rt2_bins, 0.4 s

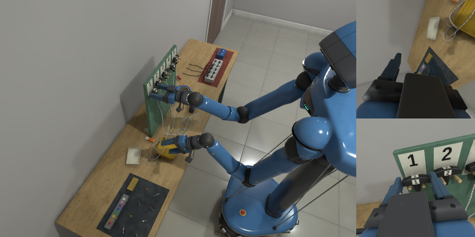R 792 69 1157, 99 0 -14, 0 -100 0, 68. L 632 270 991, 83 22 -51, -50 -11 -86, 68. Base. Camera 343 864 2044, 23 -59 -78, -92 -40 3

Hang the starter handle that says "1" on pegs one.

0 120 128 129 128 128 128 71 128 128 128 128 128 128 71 128 128 128
